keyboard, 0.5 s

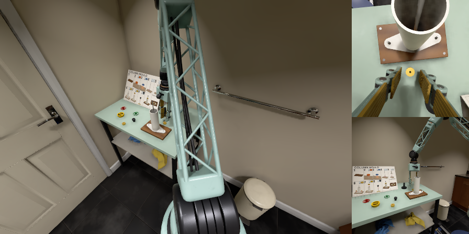R -87 667 814, -8 99 -8, -70 0 71, 48. Camera 740, 0 63 77, 100 0 0

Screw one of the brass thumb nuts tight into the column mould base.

> f35
